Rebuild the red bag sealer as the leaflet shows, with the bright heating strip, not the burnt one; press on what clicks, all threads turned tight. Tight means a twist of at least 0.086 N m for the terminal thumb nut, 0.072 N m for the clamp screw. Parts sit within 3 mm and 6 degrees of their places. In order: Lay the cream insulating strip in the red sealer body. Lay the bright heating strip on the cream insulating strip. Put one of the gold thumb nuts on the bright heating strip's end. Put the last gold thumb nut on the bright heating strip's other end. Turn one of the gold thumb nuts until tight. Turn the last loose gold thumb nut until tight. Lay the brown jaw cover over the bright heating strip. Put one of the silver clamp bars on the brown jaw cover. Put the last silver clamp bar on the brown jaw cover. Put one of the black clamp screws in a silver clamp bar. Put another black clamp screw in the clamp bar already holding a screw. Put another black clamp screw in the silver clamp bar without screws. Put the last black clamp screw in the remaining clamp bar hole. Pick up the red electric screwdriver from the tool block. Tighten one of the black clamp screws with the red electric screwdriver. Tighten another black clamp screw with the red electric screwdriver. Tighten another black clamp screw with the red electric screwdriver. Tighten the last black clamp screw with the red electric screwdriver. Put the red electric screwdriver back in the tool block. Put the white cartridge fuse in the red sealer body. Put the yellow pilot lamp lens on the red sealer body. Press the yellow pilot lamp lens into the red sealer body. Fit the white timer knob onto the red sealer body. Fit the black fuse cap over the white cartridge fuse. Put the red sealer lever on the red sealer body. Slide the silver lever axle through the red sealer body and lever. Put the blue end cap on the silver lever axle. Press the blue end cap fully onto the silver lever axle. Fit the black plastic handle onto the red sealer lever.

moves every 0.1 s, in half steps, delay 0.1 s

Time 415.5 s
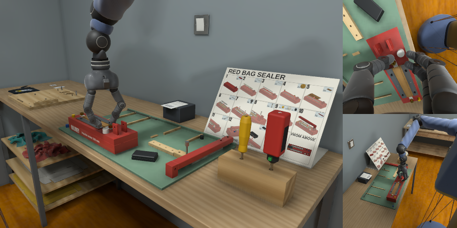C517 R441566468501600501406501465027t500474677i515525678m485524678e499437388

hold
hold
R500472500500504500500t500501500i500499500e503480492
R510446502500514500500t500508497i500493498m500494498e505462487
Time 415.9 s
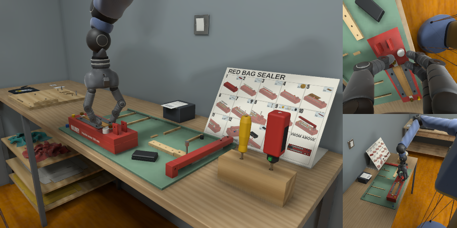C517 R441564468501600501406501466027t500474677i515524678m485524678e499435388

R542448510500542500500t500503500i500496500m500497500e506466473
R576468514500570500500t500507498i500494498m500495499e505484458
R598484517500586500500t500515494i500488496m500488496e505494454
R605494519500590500500t500501500i500499500m500499500e503504459
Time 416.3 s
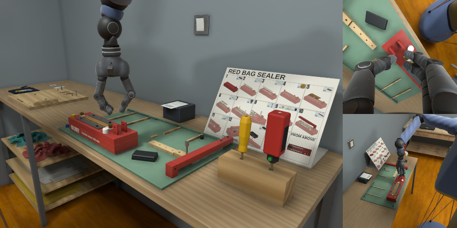C517 R456556471501600501401501512011t500483674i515517676m485518676e500430381

R605498519500592500500t500507498i500494499m500494499e502506466
R605496519500592500500t500491504i500506503m500505503
R605496519500592500500t500494503
R605496519501590497500
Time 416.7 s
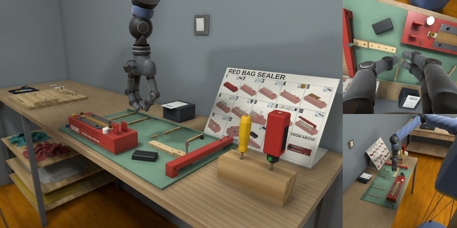C517 R480556475500600501432499573012t500482675i515517677m485517677e501432376

R605498519501590497500e499516492
R606498520501592497500e499510503
R606496520502592499500m500501500
R605498519501592497500
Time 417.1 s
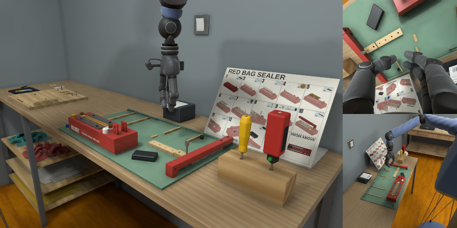C517 R503556479500600501494499600017t500480677i515519678m485519678e500435376

R604502517499590498500
R600512518499590498500e494526536
R584538517501590497500e491540535
R563564513501590497500e487558530
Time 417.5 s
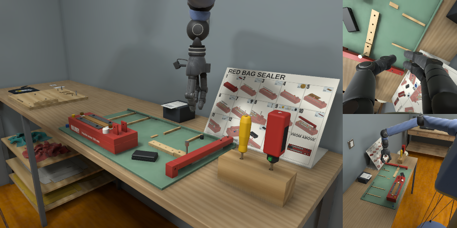C517 R525560483500600501559500580017t500480677i515519678m485519678e499441382

R531580506501582497500e486570526
R510582502501572497500e483570516
R496568502501550497500e485556511
R494550501501528497500
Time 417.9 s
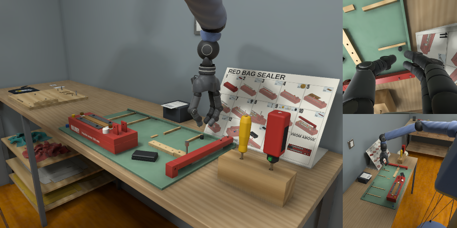C517 R530577484499600501592500539017t500480677i515519678m485519678e496454386

R495524502500512496500
R495506502
hold
hold
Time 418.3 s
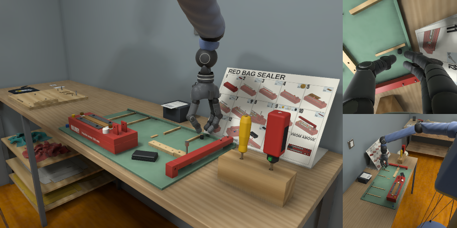C517 R530580484501600501594499534017t500480677i515519678m485519678e496456387

hold
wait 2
R497510503501500502500
R498522505
R497526503
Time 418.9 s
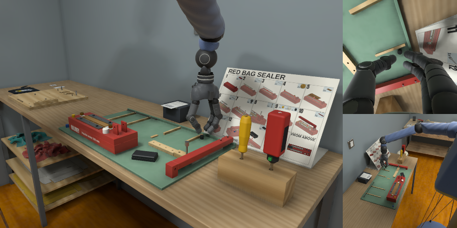C517 R530582484500600501594500534017t500480677i515519678m485519678e495458388

R497520503
R496514502
R497510499
R497506499
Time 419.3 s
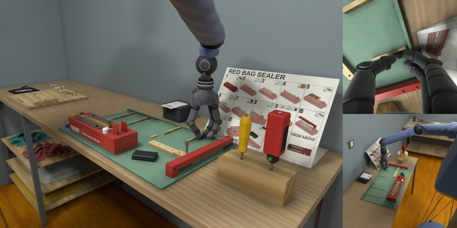C517 R530587485500600501594500534016t500480676i515518678m485519678e494460389

hold
Rt500499500i500503501
Ri500504501
hold
R496496500i500505502
R496492500t500503500i500500502m500496500
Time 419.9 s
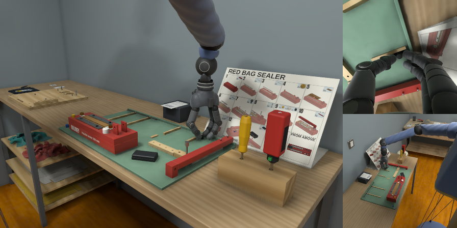C517 R530587484500600502594499535016t500480676i515517677m485519678e494461389

Rt500504500i500497501m500495500
R498494501i500496500
Rt500504500i500495499m500495500
Rt500502499i500498499m500499499
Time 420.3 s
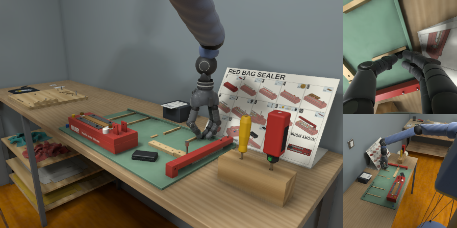C517 R530587485500600501594499534008t500483676i515515678m485514678e494460389

Rt500502499i500497499m500499499
Rt500503499i500497499m500499499
hold
hold
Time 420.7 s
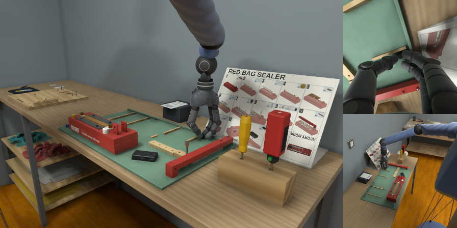C517 R530587485500600501594499534006t500485676i515514678m485513677e494460389

R498490501
R498482501
R496478500
R491478500500494500500
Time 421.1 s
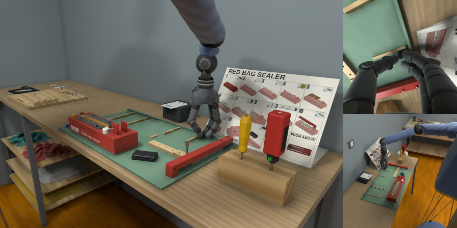C517 R530584484500600501594499534006t500485676i515514678m485513677e495459388

R470478501500468500500e505482498
R445478501500440500500e508474494
R430478501500422500500e508472494
R422478498500412500500
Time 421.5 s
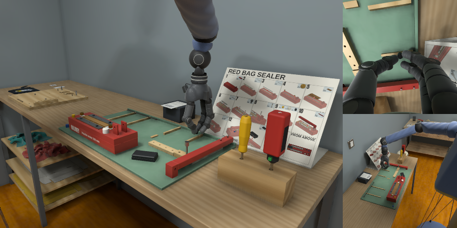C517 R520580484500600501573499568006t500485676i515514678m485513677e496453385

R418476498498410501500
R418476498498410501500e506472504
R419476501498408501500e506466508
R419476499498408501500e505468506
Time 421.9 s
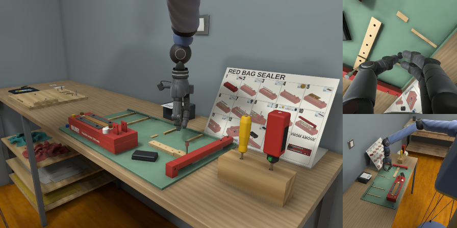C517 R503576484501600501513499599006t500485676i515514678m485513677e498446384

R419476499499410503500e504470509
R419476499499410503500e503472512
R419476499498410501500e502472519
R419476499498408501500e502466523
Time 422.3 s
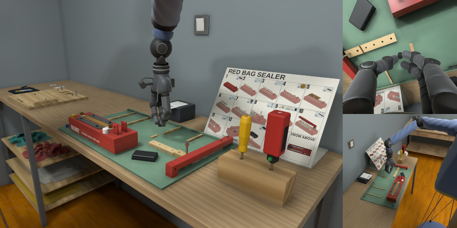C517 R486571483501600500447500585006t500485676i515514678m485513677e499439386

R419476499499408503500e501470522
R419476499499410503500e500472524
R417478500499410503500e499472527
R419478499499408503500e497472532
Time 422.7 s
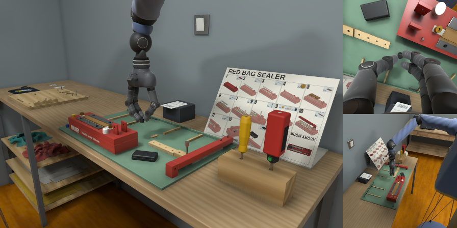C517 R468567483500600500405500531006t500485676i515514678m485513677e499432392

R420480499499410503500e496472535
R423486500498416501500
R444502501500438500500
R467520500501464502500
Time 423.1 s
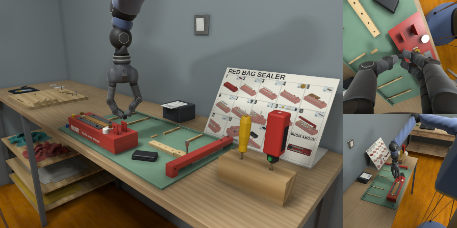C517 R453565483501600499404500472006t500485676i515514678m485513677e498427400

R487516499499484503500
hold
R498498501500500500500
hold
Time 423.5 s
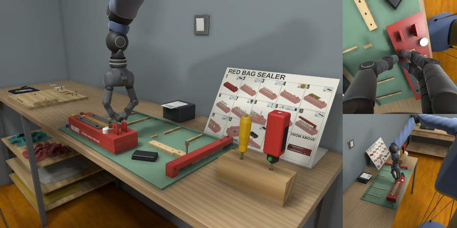C517 R452567482499600499406499465006t500485676i515514678m485513677e497429401

hold
hold
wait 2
R500502491
R502506484
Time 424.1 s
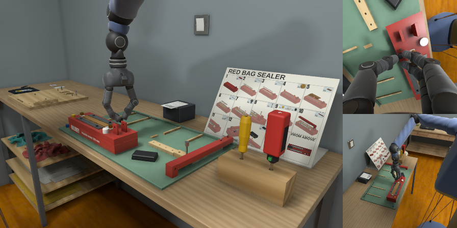C517 R452567482500600499406499465006t500485676i515514678m485513677e498429400

R501506487
R498504496
hold
hold
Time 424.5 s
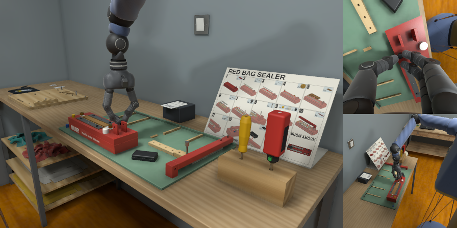C517 R452569480499600499406499465006t500485676i515514678m485513677e498430399

hold
hold
hold
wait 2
R498502501
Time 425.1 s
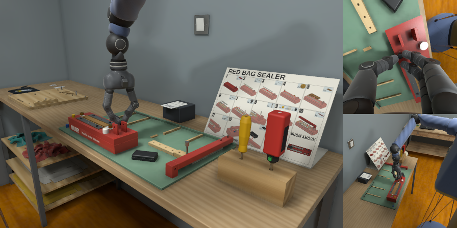C517 R452569480499600499406499465006t500485676i515514678m485513677e498430399

R498504501
R497504499
R497504499
R497506499
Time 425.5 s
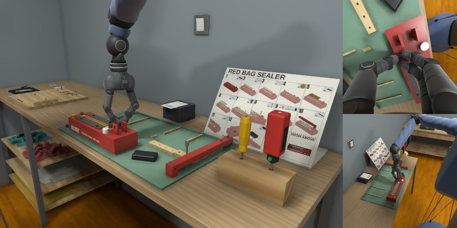C517 R452570480499600499406499465006t500485676i515514678m485513677e498431399

R498506501
R498506501
R498504501
R497502499
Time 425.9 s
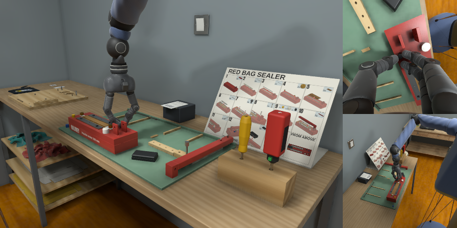C517 R453572480499600499406499465006t500485676i515514678m485513677e498432399

hold
hold
hold
Rt500501500i500498500
Rt500499500i500499500
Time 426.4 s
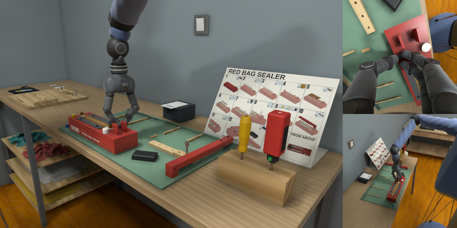C517 R453572480500600499406499465006t500485676i515514678m485513677e498432399

Rt500498500i500502500m500502500
Rt500497500i500503500m500503500
Rt500496500i500505500m500505500
R496498502
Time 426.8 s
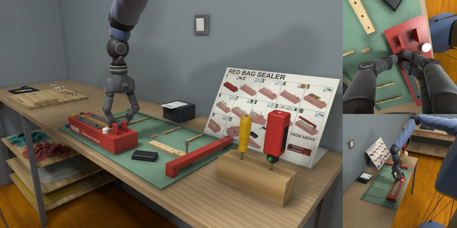C517 R453572480499600499406499465012t500482676i515517678m485515677e498433399

hold
Rt500499500m500502501
R498492501t500499500m500502501
R497486499
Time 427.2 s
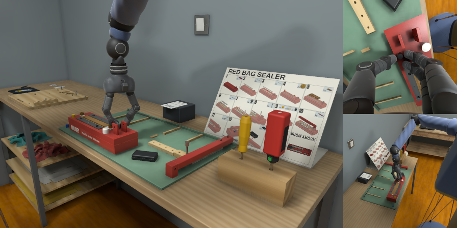C517 R452572480500600499406499465016t500480676i515520678m485518678e498432399

R496480500e503482497
R496478500e502482499
R486482493m500501500
R470490478
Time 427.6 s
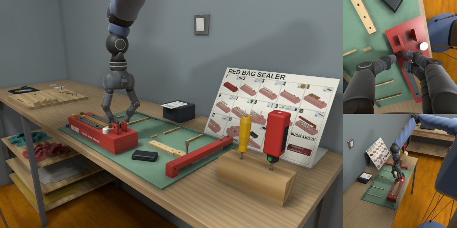C517 R451568479500600499406499465017t500479676i515520678m485519678e498429398

R468498477
R482502489
R495504498
R496506502
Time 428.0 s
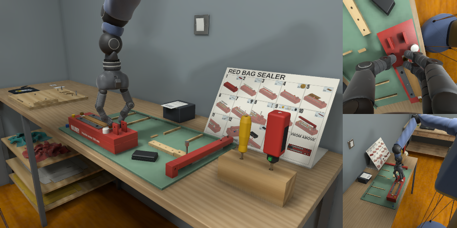C517 R448569476500600499406499465018t500479676i515520678m485520678e498430397

R496506502
R496508500t500499501
R496510500
R496512500
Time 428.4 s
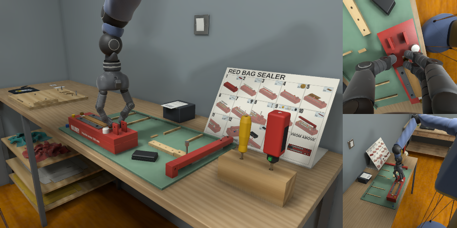C517 R448569476500600500406500465017t500480676i515520678m485520678e498431398

R496516500t500498502
R496518500t500497502
R493520499
R493520499t500496503
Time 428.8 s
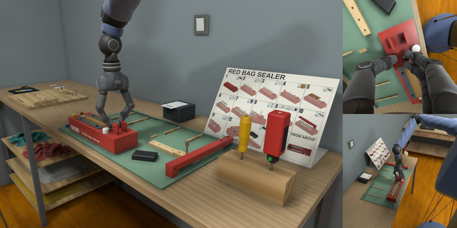C517 R448569476501600500406501465016t500481675i515520678m485520678e498431398

Rt500495503
Rt500494504
hold
Rt500493504
Rt500493504
R493514499t500492504
R493502499t500492505
R496496500t500492504
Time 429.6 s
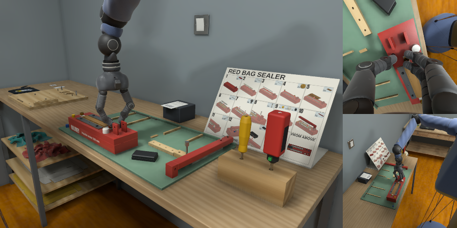C517 R448569476501600500406501465017t500480676i515520678m485520678e498431398

R498492501
R506492508t500493502
R522496521t500498500
R526502523t500504498e499494507
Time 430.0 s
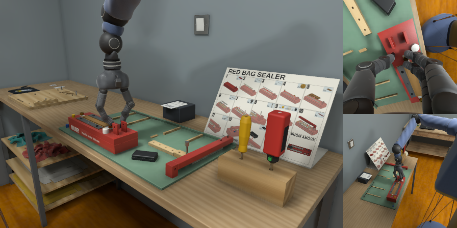C517 R449568477500600499406500465024t500473680i515520678m485520678e498430398

R513512514t500506497e498506505
R500518504e500512500
R496520500e499520498
R497512499e499512498
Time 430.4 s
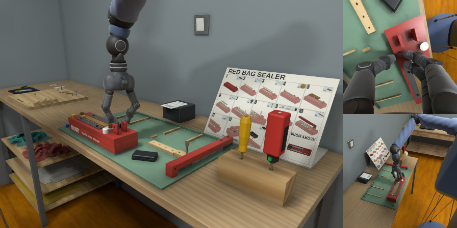C517 R452571480499600499406499465019t500478677i515520678m485520678e498432399

hold
R498500501
hold
Rt500505500i500494500m500495500
hold
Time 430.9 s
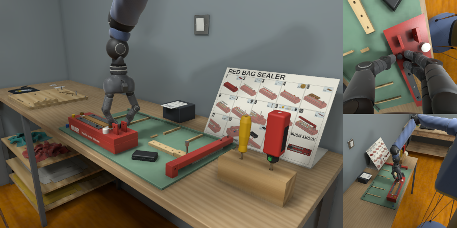C517 R452573480499600499406499465018t500479677i515520678m485520678e498432399

Rt500505500
Rt500502500i500499500m500499500
Rt500503499i500498499m500499500
hold
Rt500504499i500497499m500498500
R496496500i500497499
R496494500t500503499
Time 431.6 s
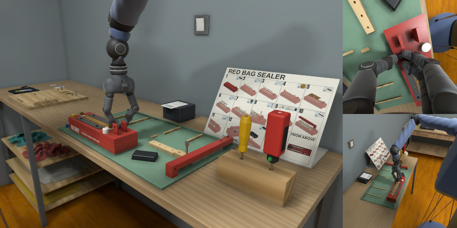C517 R452573480500600499406499465008t500484677i515514678m485514678e498432399

R497492499
hold
hold
Rt500504498m500499499
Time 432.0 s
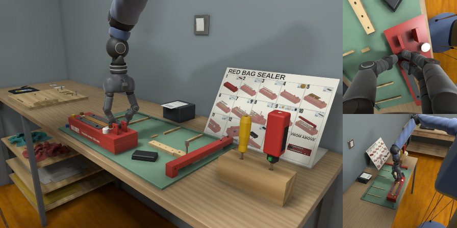C517 R452572480499600499406499465006t500484676i515514678m485512677e498432399

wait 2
R496500502t500507497i500495498m500497499
R496502502m500497499
R496502500t500502500i500498500m500499500
Rt500498500i500501500m500502500
Rt500497500i500503500m500505500
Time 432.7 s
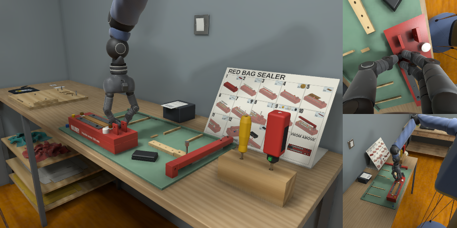C517 R452572480500600499406499465005t500484676i515513678m485510676e498432399

Rt500496500i500504500m500506501
R498500501t500496500i500505500
hold
Rt500499500i500503500m500503500
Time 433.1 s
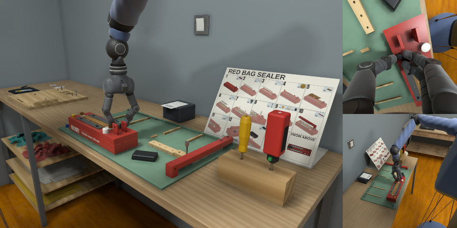C517 R452573480500600499406499465015t500479676i515518678m485516677e498432399

R498496501m500503500
R498488501
R498480501m500502501
R496476502
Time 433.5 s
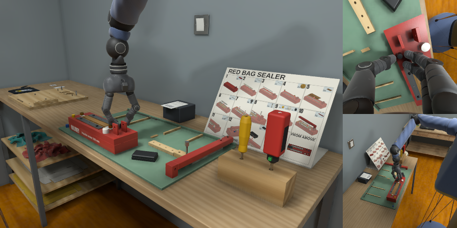C517 R452571480500600499406499465018t500479676i515520678m485519677e498431399

R493476499
R481484487
R470494476
R474502481
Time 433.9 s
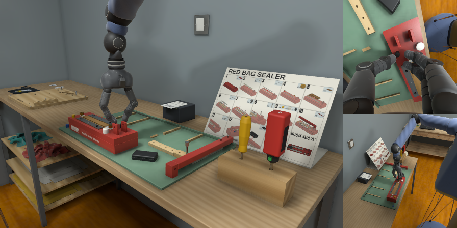C517 R449568477500600499406499465018t500479676i515520678m485520678e498430397

R489504494
R496506500
R498506501
R497506499
